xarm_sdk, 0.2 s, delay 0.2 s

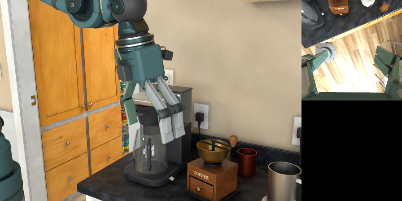R 555 -462 315, 17 2 -99, 37 -93 5, 164. Camera 392 -1193 577, 21 95 -24, 98 -22 -1
arm.set_servo_cartesian([555.0, -461.8, 315.1, 177.2, -9.2, 22.5])
arm.set_gripper_position(849)

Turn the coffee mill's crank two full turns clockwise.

arm.set_servo_cartesian([659.8, -405.2, 297.7, 178.1, -14.5, 14.9])
arm.set_gripper_position(850)
